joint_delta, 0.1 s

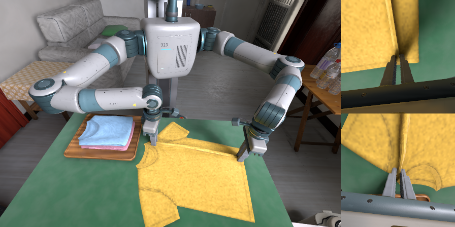R joints 82 46 -86 125 84 -92 16, 491 -200 784, 0 0 -100, 89 -46 0, 11. L joints 89 28 -93 86 -91 86 -60, 671 143 785, 0 0 -100, -88 47 0, 11. Torso joints 562. Camera 910 -280 1372, -68 25 -69, 29 95 5

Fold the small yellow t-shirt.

R498500499499498502499499 L497500499499498498499499
